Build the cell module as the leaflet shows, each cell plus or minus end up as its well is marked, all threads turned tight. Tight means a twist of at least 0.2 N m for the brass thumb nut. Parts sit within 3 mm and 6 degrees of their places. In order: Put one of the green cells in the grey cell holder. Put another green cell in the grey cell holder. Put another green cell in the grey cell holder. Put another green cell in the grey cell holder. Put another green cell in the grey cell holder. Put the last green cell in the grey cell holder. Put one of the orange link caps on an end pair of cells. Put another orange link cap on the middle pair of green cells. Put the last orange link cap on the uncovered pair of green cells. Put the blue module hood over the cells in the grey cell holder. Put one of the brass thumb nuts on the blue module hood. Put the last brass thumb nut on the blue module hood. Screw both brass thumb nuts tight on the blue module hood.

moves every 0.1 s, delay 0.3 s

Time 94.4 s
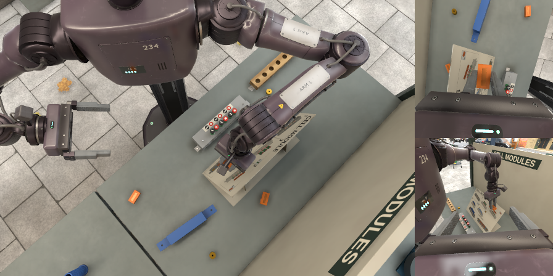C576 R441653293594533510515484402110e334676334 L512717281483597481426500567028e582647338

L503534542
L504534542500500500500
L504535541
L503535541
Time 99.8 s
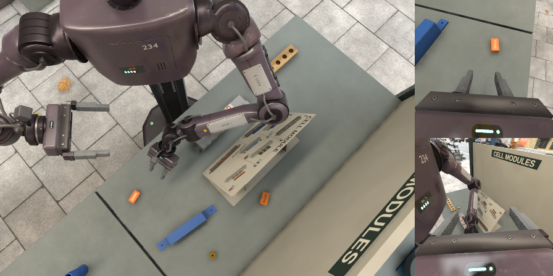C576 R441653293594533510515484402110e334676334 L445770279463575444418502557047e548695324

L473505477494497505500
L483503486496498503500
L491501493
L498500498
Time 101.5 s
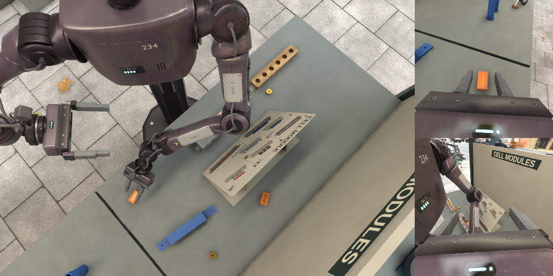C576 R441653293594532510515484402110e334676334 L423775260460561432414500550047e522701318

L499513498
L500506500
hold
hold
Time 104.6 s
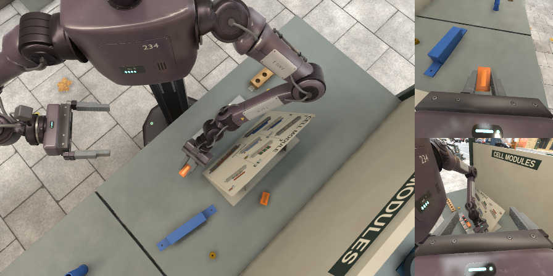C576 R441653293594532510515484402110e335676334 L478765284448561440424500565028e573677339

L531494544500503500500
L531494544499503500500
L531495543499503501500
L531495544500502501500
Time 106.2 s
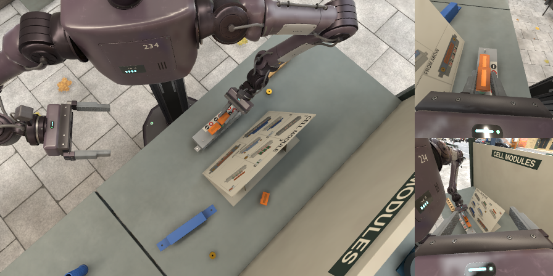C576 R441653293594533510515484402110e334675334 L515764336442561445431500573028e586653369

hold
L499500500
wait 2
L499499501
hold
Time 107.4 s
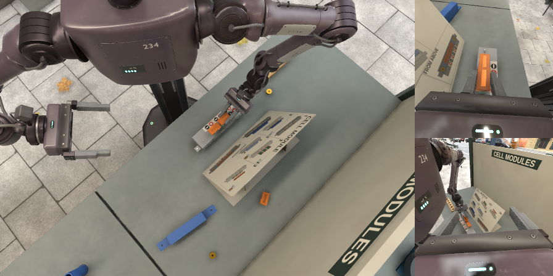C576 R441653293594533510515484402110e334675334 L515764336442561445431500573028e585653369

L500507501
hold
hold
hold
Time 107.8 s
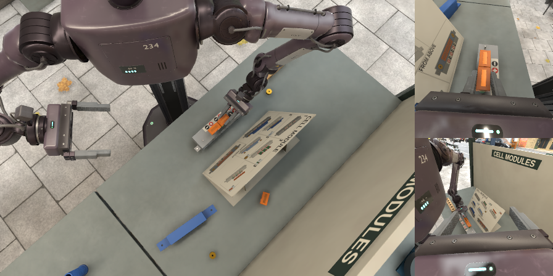C576 R441654293594533510515484402110e334676334 L515768336442561445431500573028e585657368

L500500501500500500516
hold
hold
hold
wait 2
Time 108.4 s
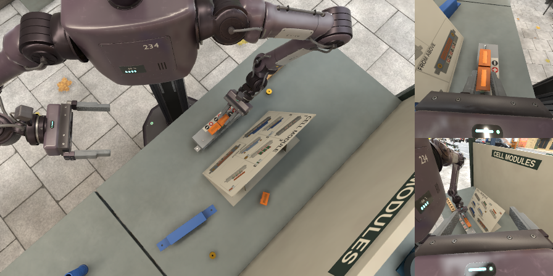C576 R441653293594533510515484402110e334676334 L515769336442561445431500573028e585658368

R499500500500500500460
R497501493500501501460 L500493501
R494503484500501501460 L502485502
R489507472501502502500 L507474503500498500500
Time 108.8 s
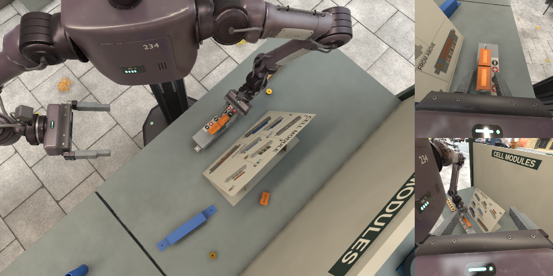C576 R441653293594533510515484402110e334676334 L515769337442561445431500573044e585658368

R486510462502503503500 L512466503500496500500
R486509462501503503460 L516467502500493500500
R488508466501503503471 L519473501500491500500
R489507468501503503500e496471490 L521476500500490500500
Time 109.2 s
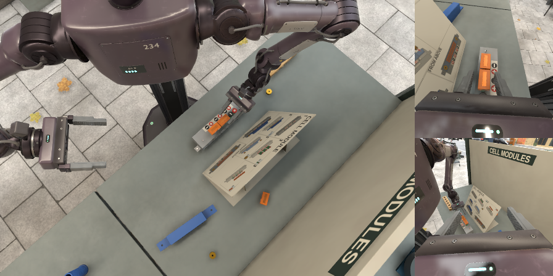C576 R438656283593535508514486402093e332670333 L518760337444561444430500571044e586651371

R489507469501504503500e503492483 L523477499500489500500e496474508
R490508469501504503500e509509476 L525478499500488500500
R493510468501503503500 L525478499501488500500
R501513466502504504500 L529474497501486500500
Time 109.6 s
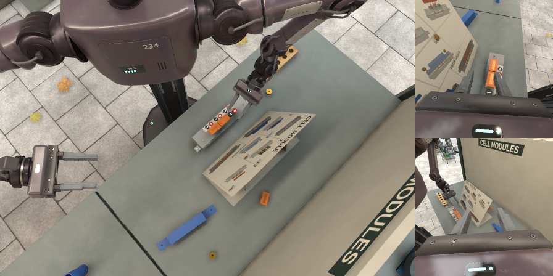C576 R432660267592539505510489401057e328655329 L527748337452561437420500560044e585635378

R511516464503505506500 L533470495500484500500
R522518467503506507500 L529468488500488500500
R528519471502506507500 L523469479500494500500
R524515479502505505500e517500477 L514470469499501500500
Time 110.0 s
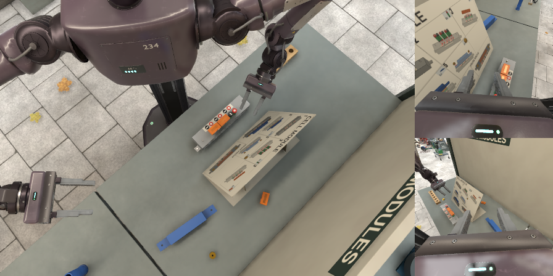C576 R432665252590544501505492400057e334659317 L539737336466563430410499543044e581622382

R517510487501504503500e510497486 L506471462499506500500
R508504495e505499493 L503471458499508500500
R501500500500501500500 L502471458499509500500
R498499502 L504474459
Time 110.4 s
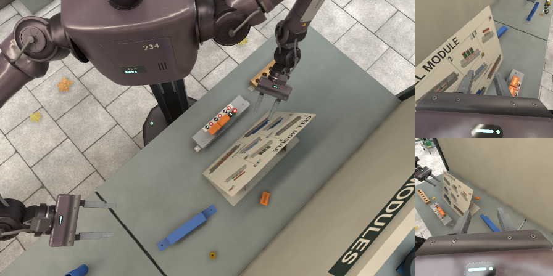C576 R442673240586552496498496400057e344662302 L548724324470562428407499538044e574606386

L508478460500500500500
L512484462500493500500
L516490464500486499500
L518494466500483499500
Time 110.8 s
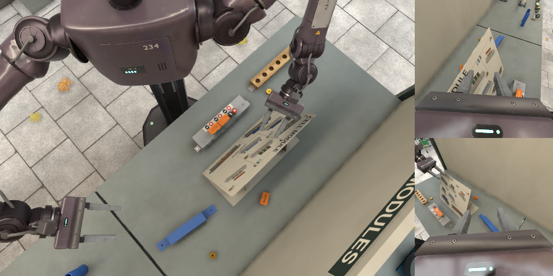C576 R444673239585552495497496400057e345662301 L550712305463562431411499546044e569600387

L518495467501482500500
L519494467501481500500
L519495468501481499500
L519495468500481499500
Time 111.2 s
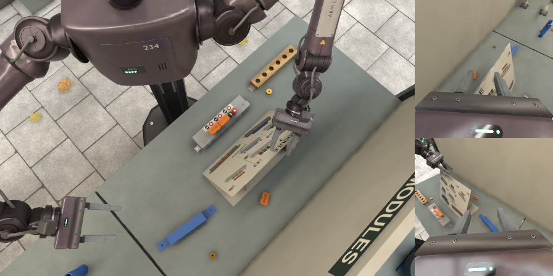C576 R444673239585552495497496400057e345662301 L558708289479563425404499527044e571603387

L518495468500481499500
L517495470501483500500
L516495474501484500500
L512495482500488499500
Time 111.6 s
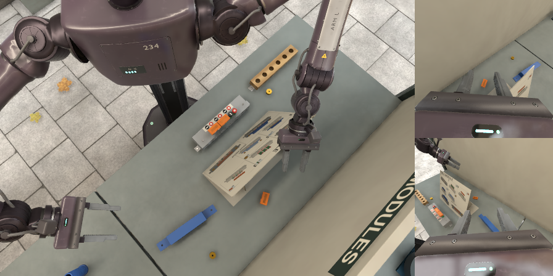C576 R444673239585552495497496400057e345662301 L567706274501564423400499498044e576610385

L507496489500493499500
L503498496500496500500
hold
hold
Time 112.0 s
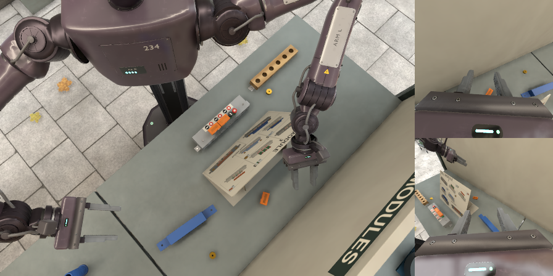C576 R444673239585552495497496400057e345662301 L573705264516564425402500478044e582621379

hold
hold
hold
L499499501
R498499502 L499499501
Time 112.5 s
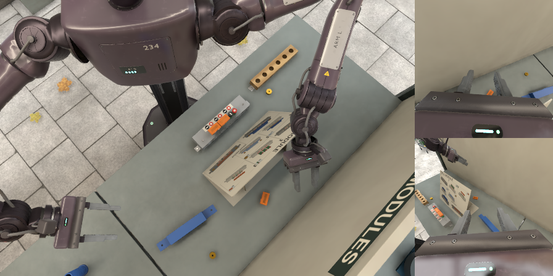C576 R444673239585552495497496400057e345662301 L574704262519564426403500475044e582623378

hold
R499499502
hold
hold
B500500502
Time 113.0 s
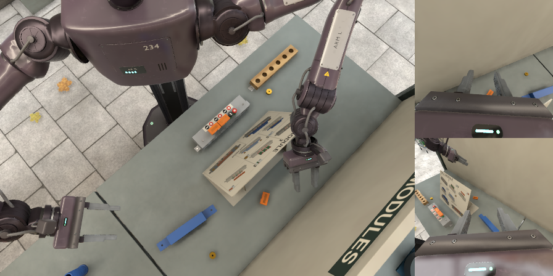C576 R443673239585552495497496400057e345662301 L574704262519564426403500475044e583623378

B500499508
B501497518
B501495528
B501493538
B501492547
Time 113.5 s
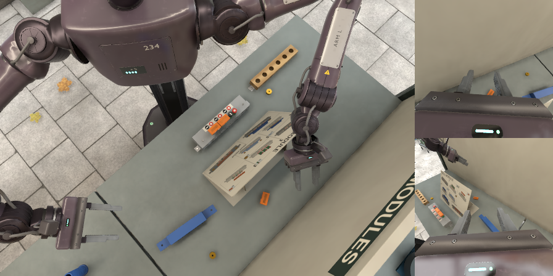C576 R446673239585552497498496400057e345662300 L575704264520564426404500473044e582623379

B502491554
B502490560
B503489566
B503488571
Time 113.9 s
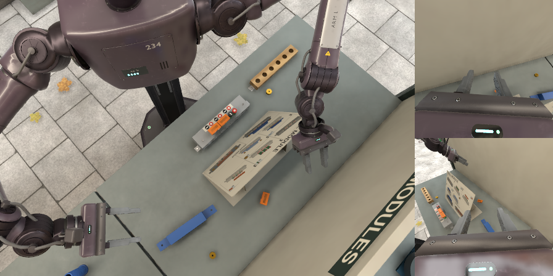C576 R460673238585552508511496401057e351662287 L585704279530564429408500461044e578623393

B503487575
B503487577
B503487578
B503487577
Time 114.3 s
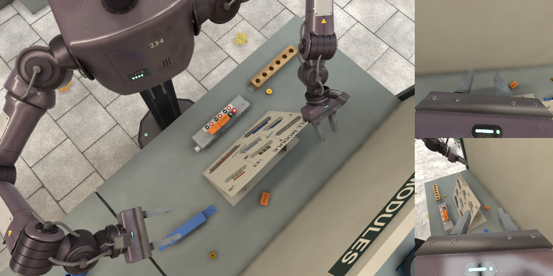C576 R483673240581552525532496405057e366662266 L597704307544564437418500443044e567623416

B503487576
B502487573
B502488569
B502489564
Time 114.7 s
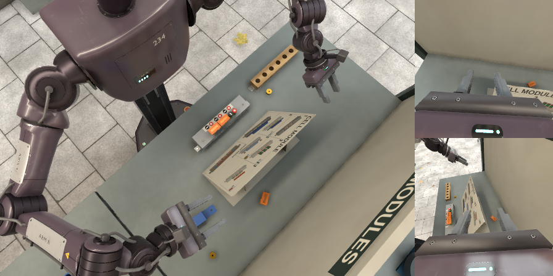C576 R508673249573552544554496416057e389662246 L603704341557564450434500425044e547623439

B502491557
B502492549
B502493541
B501494532
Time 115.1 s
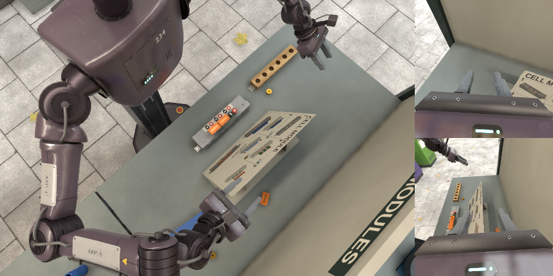C576 R526673259563552557569496427057e412662233 L601704368566564461450500414044e525623456

B501496523
B500498513
hold
hold
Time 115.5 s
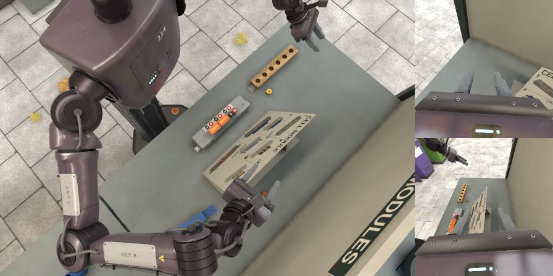C576 R538673269555552565578496438057e428662228 L598704387571564471462500407044e511623464

hold
hold
hold
R498502500 L498502500
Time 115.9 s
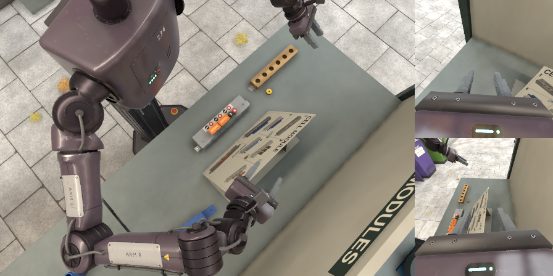C576 R539673271554552566579496439057e431662227 L597704389571564472463500407044e508623465

R498508500e502508500 L498507500e502511500
R498514500e503516500 L498514500e501519500
R499519500e503521500 L499520500e502524500
R499524500e501522501 L499524501e503525500
R499523500e501521501 L499522501e503523500
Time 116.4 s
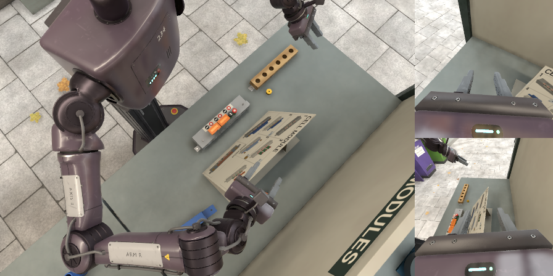C576 R539675271554552566579496439057e430663227 L597706389571564472464500407044e508624465

R498519500e502519500 L499518500e502521500
R498518501e502519500 L498518500e502522500
R498518501e502519500 L498518500e502522500
R498517500e503519500 L499517500e501521500
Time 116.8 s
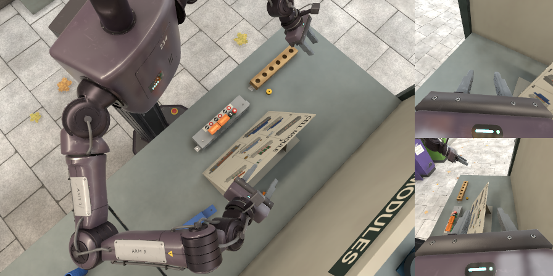C576 R539685270554552566579496439057e430673227 L597716389571564472463500407044e509634465

R499519500e502520500 L499518500e501522500
R499520500e502521500 L499519500e501523500
R498520500e502521500 L499520500e501524500
R498520500e502522500 L498521501e501524500
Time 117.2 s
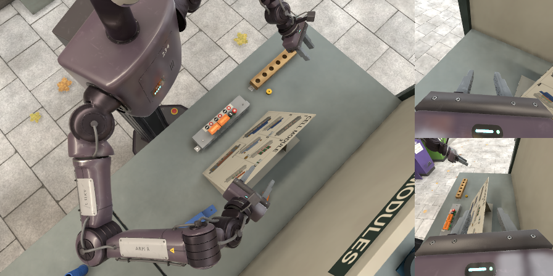C576 R539694271554552566579496439057e430681227 L597725389571564472463500407044e509642465

R499519500e503522500 L498519501e501523500
R499514500e504519500 L499513500e500521500
R498507500e504511500 L499506500e500514500
hold
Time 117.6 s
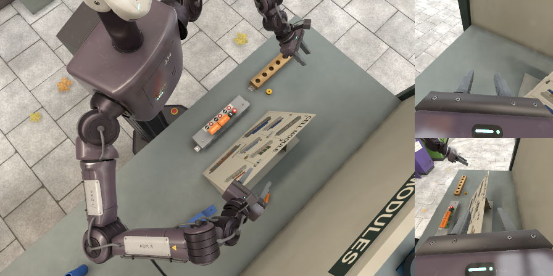C576 R539703271554552566579496439057e430691227 L597735389571564472464500407044e509652465

L498500500
hold
R499500500
hold
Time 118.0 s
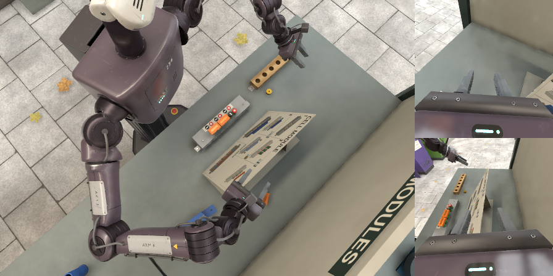C576 R539707270554552566579496439057e431696227 L597738389571564472463500407044e508657465

R501503498
R505510495
R511519489500501501500
R517528483499501501500
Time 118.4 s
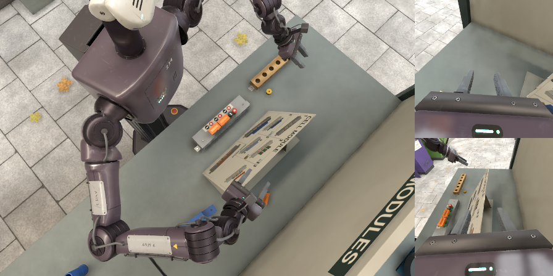C576 R539707271554552566579496439057e431696227 L597738389571564472463500407044e508657465

R522535478499502501500
R524539476499502502500
R524540476499502502500
R524540477499502501500
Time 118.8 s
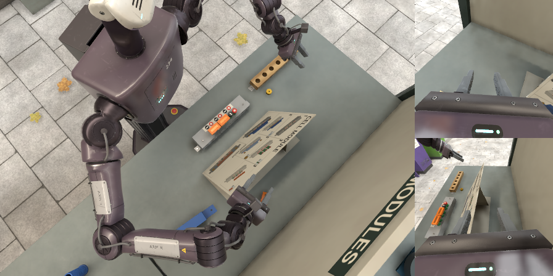C576 R544715266554553565579497438057e435697228 L597738389571564472463500407044e508657465

R520542482499502501500
R514545488498502502500
R507547495498502502500
R500550502499503502500
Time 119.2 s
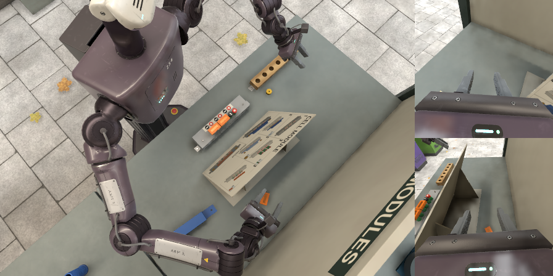C576 R556733255554555564577498436057e446699231 L597738389571564472464500407044e508657465

R497551506499503502500
R496549508498502502500
R496540507498502501500
R496529505
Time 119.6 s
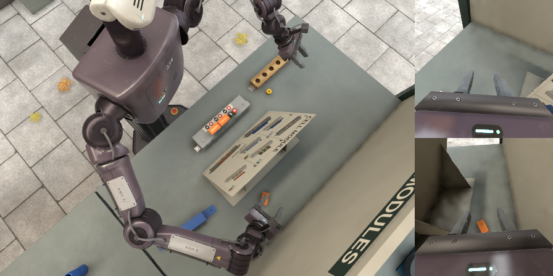C576 R560755253554558561575500434057e452703234 L597739389571564472464500407044e508657465

R497516503500501501500
R498505501
hold
hold
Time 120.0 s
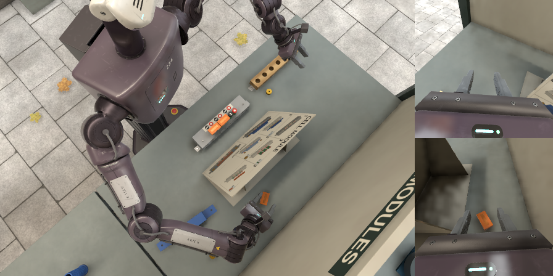C576 R559773256554560559574500432057e452710238 L597738389571564472463500407044e508657465

hold
hold
R502513504
R505525507
R505526508500500499500
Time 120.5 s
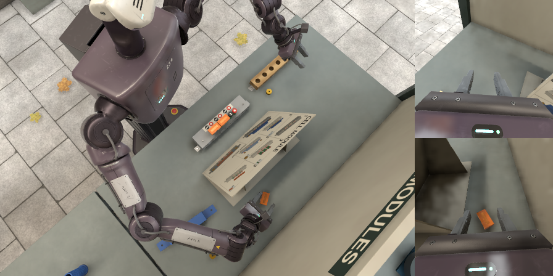C576 R559775256554561558573500432057e452710238 L597738389571564472463500407044e508657465

R504520506
R502513503
R500506501e508496502
Re504495499
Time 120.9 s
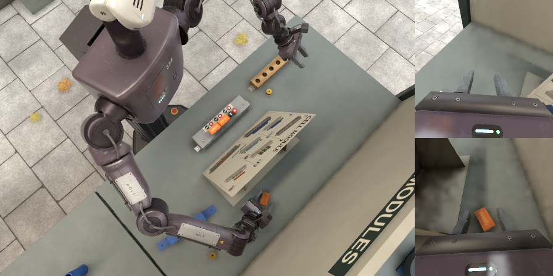C576 R561785258554560558573500432057e457713241 L597739389571564472463500407044e508657465

R498499500
hold
R498499500500500500460
R499499500500500500460
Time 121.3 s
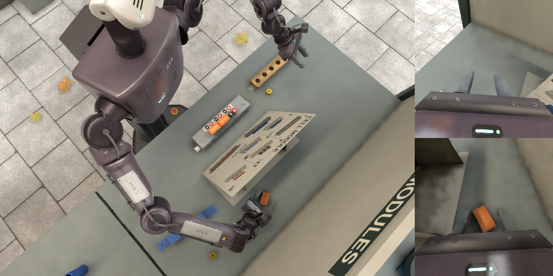C576 R562787259554560558573500432057e459712243 L597738389571564472463500407044e508657465

R499499501500500500460
hold
R498500500500500500460
R498500500500500500469
hold
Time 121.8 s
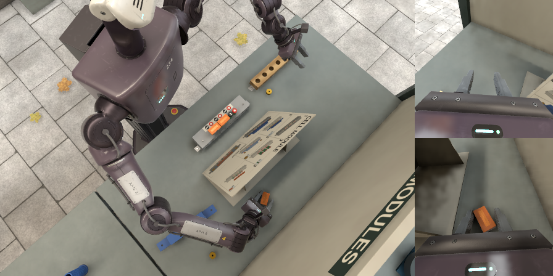C576 R562787259554560558573500432038e459712243 L597739389571564472463500407044e508657465

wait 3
R498490500
R499479501
R503465503
R506456506
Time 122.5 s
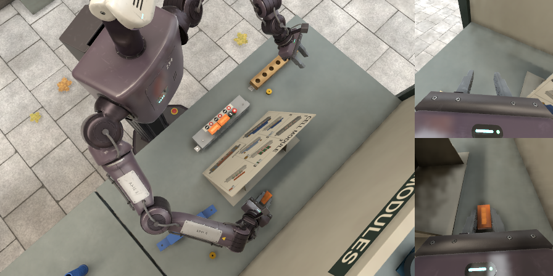C576 R562787259554560558573500432028e459712243 L597739389571564472463500407044e508657465

R509451509
R513449512
R514449513
R515450514
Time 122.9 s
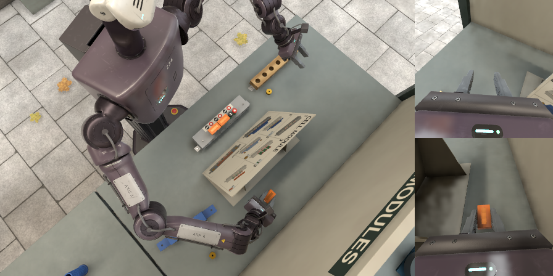C576 R563776260554561558573500432028e455709238 L597738389571564472463500407044e508657465

R515449514e516485502
R514449513e517485504
R513450514
R512451516
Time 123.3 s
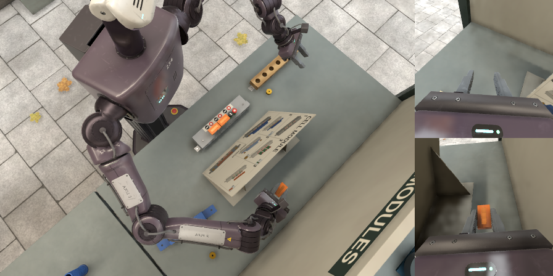C576 R570751266554561558573500432028e458702237 L597739389571564472463500407044e508657465

R507456520
R499464527
R490473536
R482480542500501499500
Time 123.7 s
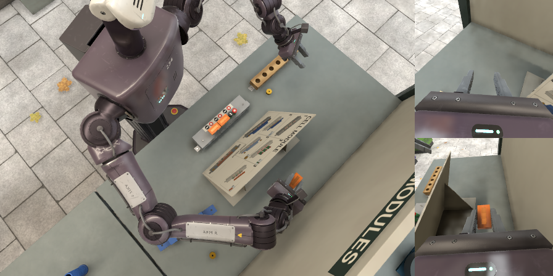C576 R577729273554560558573500432028e465694238 L597738389571564472464500407044e508657465

R478484545
R477484546
R478484546501500500500
R479485546
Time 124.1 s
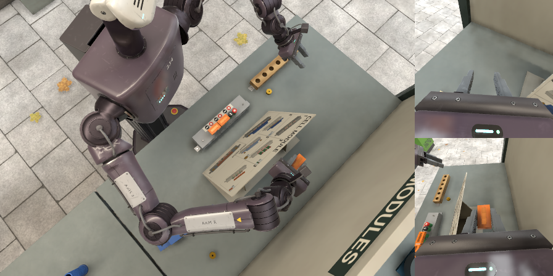C576 R575718286554561558573500432028e464694237 L597739389571564472463500407044e508657465

R480485545500501500500
R482485542500502500500
R487488533
R491492522
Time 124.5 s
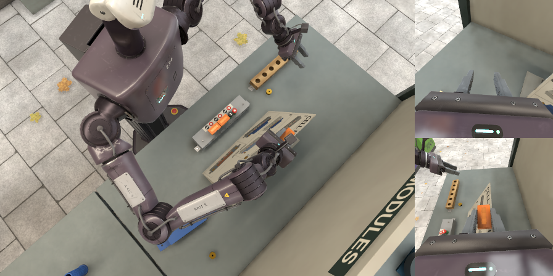C576 R564710309555560557572500431028e464696238 L597739389571564472463500407044e508657465

R495496510
R497498502500500500500
hold
hold
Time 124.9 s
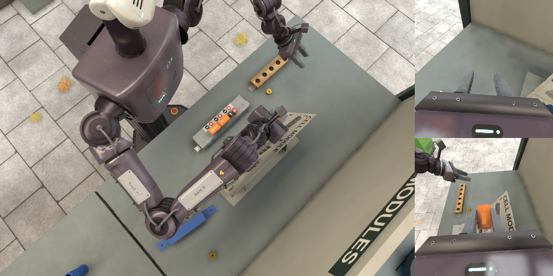C576 R559705324556560556571500429028e469695241 L597739390571564472463500407044e508657465

hold
R499499500
B497498500
B487490500
R497499499500501500500 B474481499
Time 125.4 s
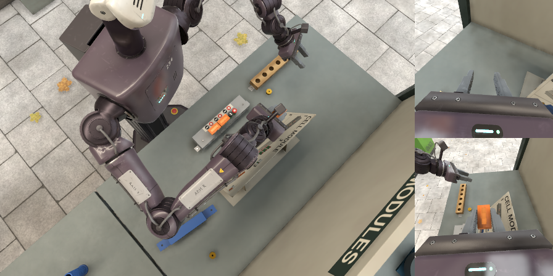C576 R558705324556561556571500429028e470695241 L597738389571564472463500407044e508657465

B464474499
B460471499
B462472499
B470478499
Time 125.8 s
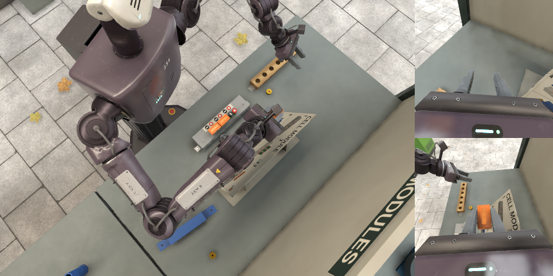C576 R554705324556561556570500429028e462695240 L592740389571565472463499407044e501656464

B482487500
hold
hold
hold
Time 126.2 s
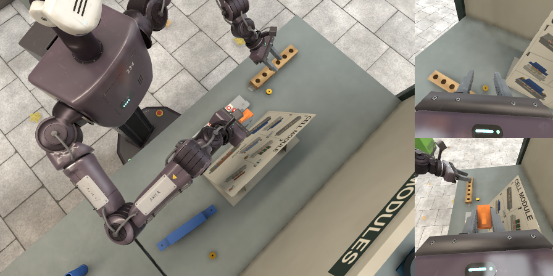C576 R529704320558560555570499428028e442695238 L568737385572564472463500407044e482657461

R497498501
hold
hold
hold
